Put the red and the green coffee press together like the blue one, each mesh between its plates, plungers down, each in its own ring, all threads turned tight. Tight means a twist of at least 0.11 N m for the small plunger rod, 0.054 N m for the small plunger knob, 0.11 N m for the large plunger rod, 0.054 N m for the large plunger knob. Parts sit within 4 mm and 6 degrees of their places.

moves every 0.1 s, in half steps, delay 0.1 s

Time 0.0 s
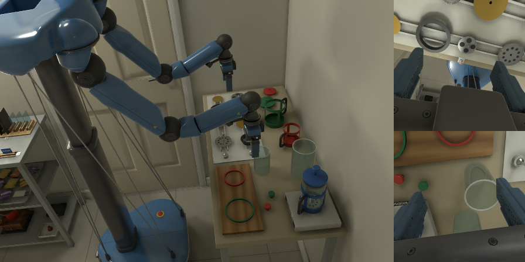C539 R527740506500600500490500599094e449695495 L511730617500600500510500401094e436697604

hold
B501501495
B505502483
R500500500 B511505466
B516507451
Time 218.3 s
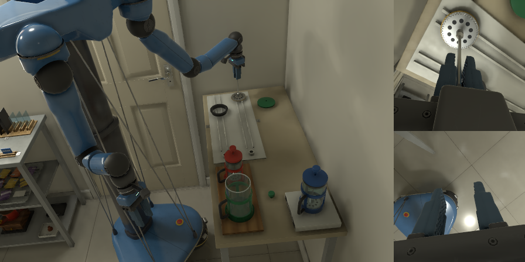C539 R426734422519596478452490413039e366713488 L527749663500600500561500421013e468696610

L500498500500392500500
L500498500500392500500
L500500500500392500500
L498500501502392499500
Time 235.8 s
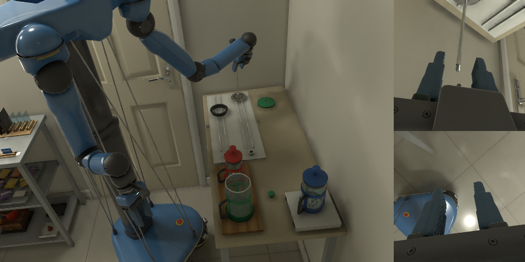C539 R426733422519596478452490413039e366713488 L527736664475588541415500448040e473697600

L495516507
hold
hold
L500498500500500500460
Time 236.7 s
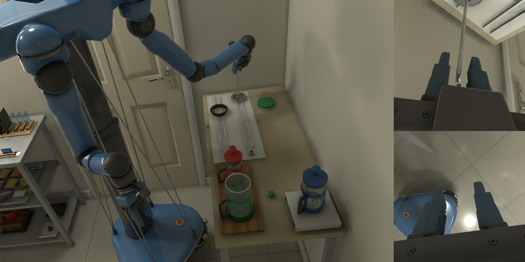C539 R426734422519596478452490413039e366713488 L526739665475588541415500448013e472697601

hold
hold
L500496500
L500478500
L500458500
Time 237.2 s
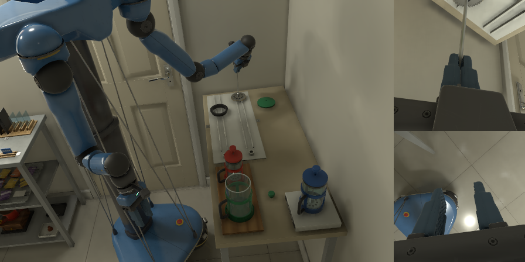C539 R426734422519596478452490413039e366713488 L526739665475588541415500448005e472697601

L499454498
L499460498
L500478500
hold
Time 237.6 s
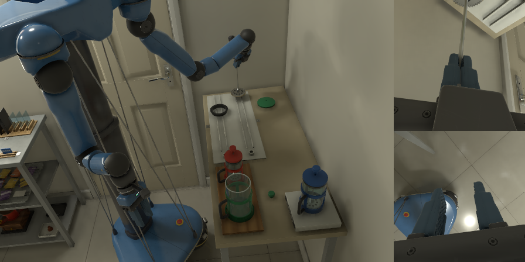C539 R426734422519596478452490413039e366713488 L526730665475588541415500448005e474696601

L500500500
hold
L502498495500502500500
L522494473500512500500
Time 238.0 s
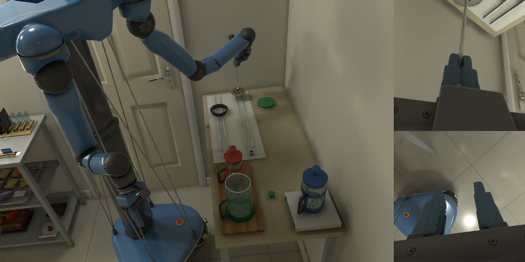C539 R426734422519596478452490413039e366713488 L526730665475588541414500448005e474696601

L546492446500522500500
L564488423500532500500
L571486408500538500500
L571484399500540500500
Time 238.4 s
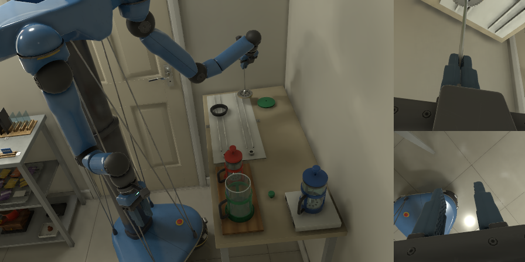C539 R426734422519596478452490413039e366713488 L539727649485588545405500469005e476697594

L569480396500542500500
L564478394500542500500
L559474394500542500500
L554472392500542500500
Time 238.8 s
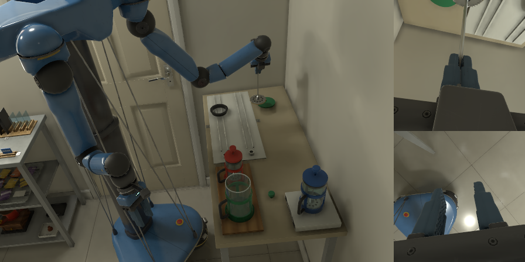C539 R426734422519596478452490413039e366713488 L554723626500588548400499501005e479697584

L548470389499542498500
L541470385499542498500
L536468384500542500500
L531466382500544500500
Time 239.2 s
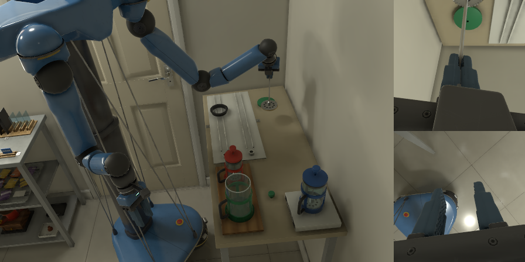C539 R426734422519596478452490413039e366713488 L564716600516588546406500533005e481696574

L523466381500544500500
L516466381500544500500
L511464379500544500500
L504464378498542501500
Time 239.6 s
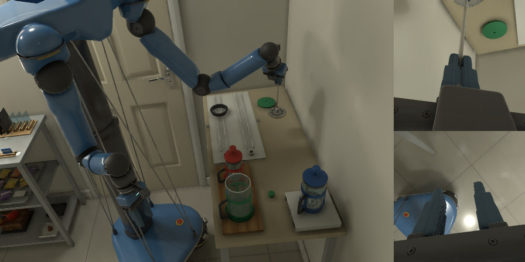C539 R426734422519596478452490413039e366713488 L568709574530588538422499563005e481695565

L496464378498542501500
L488466379500544500500
L482466381499544498500
L475468380499544498500
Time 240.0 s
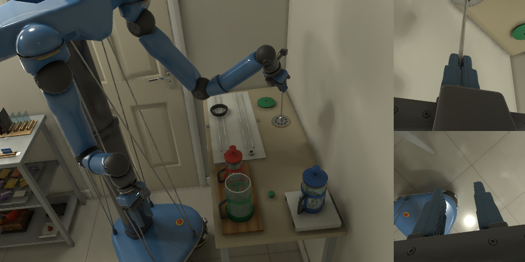C539 R426734422519596478452490413039e366713488 L566701546541588526447500585005e480694555

L467470382500544500500
L459472384500544500500
L453474385498544501500
L447478388498544501500
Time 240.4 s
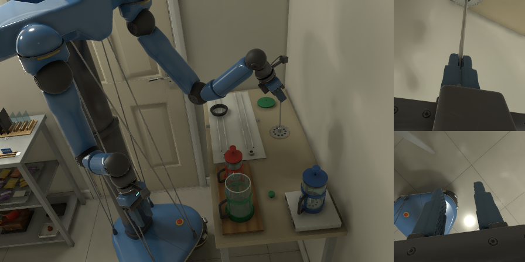C539 R426734422519596478452490413039e366713488 L558695520547588511479500598005e477693546

L442480390500544500500
L434484392500542500500
L429486395500542500500
L424490400500542500500
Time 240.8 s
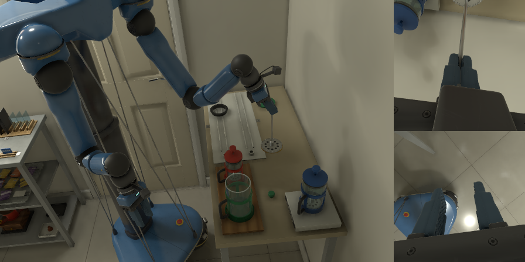C539 R426734422519596478452490413039e366713488 L544692496548588495512499599005e471693538

L419494402498542501500
L414498405498542501500
L409502410500542500500
L410504419500540500500
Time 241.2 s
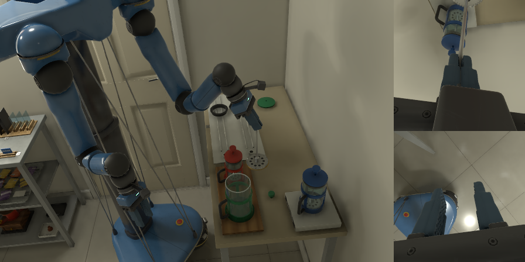C539 R426734422519596478452490413039e366713488 L528691477544588482539500592005e465694533

L414506428500536500500
L432508443500528500500
L453506462498520501500
L475502484
